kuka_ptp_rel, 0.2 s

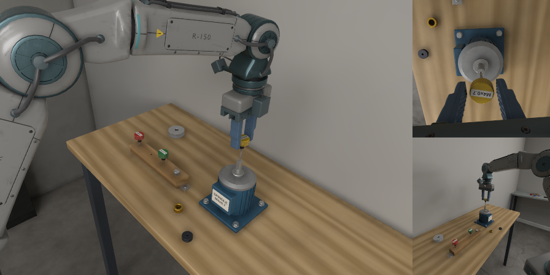R joints 58 25 -11 74 4 80 73, 288 -498 1071, 0 -2 -100, 62 -79 2, 38. Torso joints 430. Base. Camera -243 -315 1437, 82 -16 -55, -15 -99 5

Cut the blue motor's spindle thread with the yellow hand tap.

PTP_REL {A1 -3.47, A2 0.56, A3 -5.16, A4 -0.29, A5 2.20, A6 0.37, A7 24.06}
